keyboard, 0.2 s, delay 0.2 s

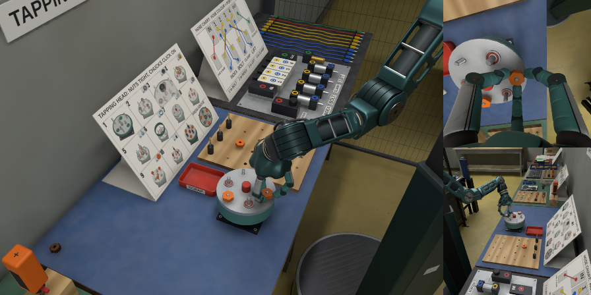R 112 749 643, 1 100 0, 39 -1 -92, 28, tips 0 -24 152, 19 11 152, -18 11 152. Base. Camera 846, 0 68 73, 100 1 0

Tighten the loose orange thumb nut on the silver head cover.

> q23 z6 index 1 1 0 middle -2 1 0
